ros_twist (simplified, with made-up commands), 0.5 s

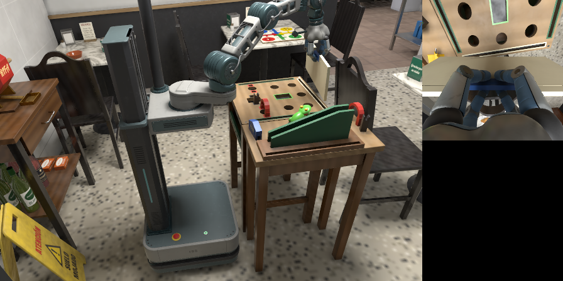R 705 165 216, 17 -1 -99, 80 59 13, 16, tips 0 -18 155, 18 0 157, 0 17 156, -17 0 157. Base. Camera 71 -1176 761, 6 81 -58, 99 -12 -6

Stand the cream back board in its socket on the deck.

twist: {linear: {x: 0.029, y: 0.079, z: -0.113}, angular: {x: -0.03, y: 0.03, z: 0.26}}
gripper: {position: 0.001}
thumb: {thumb_x: 0.000, thumb_y: 0.000, thumb_z: 0.000}
index: {index_x: 0.000, index_y: 0.000, index_z: 0.000}
middle: {middle_x: 0.000, middle_y: 0.000, middle_z: 0.000}
ring: {ring_x: 0.000, ring_y: 0.000, ring_z: 0.000}
cmd_vel: {linear: {x: 0.000, y: 0.000}, angular: {z: 0.000}}
